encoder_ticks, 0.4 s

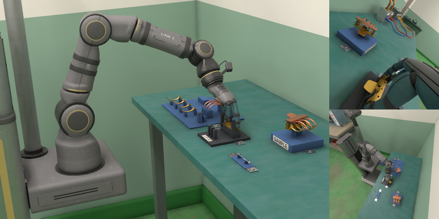R joints 0 12 -11 103 -41 56 103, 480 -175 849, 17 -1 -99, 0 -100 1, 46, tips 14 0 105, 13 78 105, 5 38 53. Torso joints 358. Base. Camera -163 -1524 1399, 30 90 -32, 94 -33 -5
2049,2180,1920,3220,1587,2683,3220,46,14,0,105,13,78,105,5,38,53,358,0,0,2048

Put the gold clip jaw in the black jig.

2049,2173,1921,3209,1592,2697,3208,51,13,-4,105,13,81,105,5,37,53,358,0,0,2048
